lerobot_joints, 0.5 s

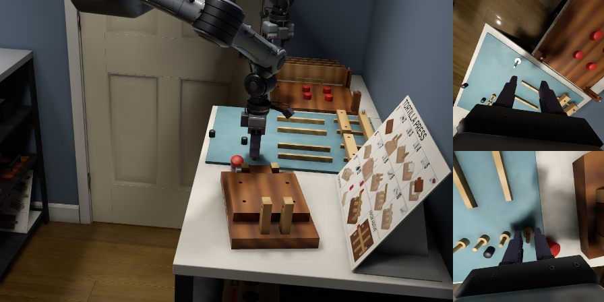R joints 77 14 -115 88 -62 -11 -28, 425 -61 39, 0 0 -100, 19 -98 0, 26. L joints 99 63 -114 118 -74 -3 88, 399 329 201, 0 0 -100, 82 57 0, 46. Torso joints 686. Base. Camera 684 -1498 759, -21 87 -45, 96 26 5
{"right_j1.pos": 77.2, "right_j2.pos": 14.4, "right_j3.pos": -114.7, "right_j4.pos": 87.8, "right_j5.pos": -61.7, "right_j6.pos": -11.4, "right_j7.pos": -27.9, "right_grip.pos": 28, "left_j1.pos": 99.4, "left_j2.pos": 62.9, "left_j3.pos": -113.8, "left_j4.pos": 117.8, "left_j5.pos": -74.4, "left_j6.pos": -3.3, "left_j7.pos": 88.3, "left_grip.pos": 49, "t1.pos": 686.0, "forward.pos": 0.0, "left.pos": 0.0, "turn_left.pos": 0.0}

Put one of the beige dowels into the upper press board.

{"right_j1.pos": 77.2, "right_j2.pos": 14.3, "right_j3.pos": -114.7, "right_j4.pos": 87.8, "right_j5.pos": -61.7, "right_j6.pos": -11.4, "right_j7.pos": -27.9, "right_grip.pos": 0, "left_j1.pos": 99.4, "left_j2.pos": 62.9, "left_j3.pos": -113.8, "left_j4.pos": 117.8, "left_j5.pos": -74.4, "left_j6.pos": -3.3, "left_j7.pos": 88.3, "left_grip.pos": 49, "t1.pos": 686.0, "forward.pos": 0.0, "left.pos": -0.1, "turn_left.pos": 0.0}
